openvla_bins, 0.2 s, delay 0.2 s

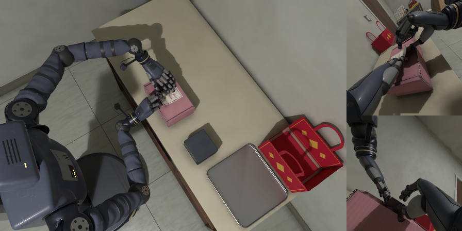R -61 -81 1253, 78 -39 49, 29 -47 -83, 13, tips 16 31 125, 24 58 125, 9 59 125, -10 41 58, -22 41 52. L -85 -166 1346, 11 39 91, -76 -56 33, 31, tips 55 -104 74, 27 -144 97, 5 -155 99, -18 -145 97, -40 -123 85. Base. Camera 2054, 0 -32 -95

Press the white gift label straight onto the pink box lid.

127 128 128 128 128 128 45 128 128 128 128 129 128 128 128 128 128 128 128 128 128 128 128 128 129 128 128 128 40 128 128 128 128 129 129 128 129 129 128 128 129 128 128 128 128 128 128
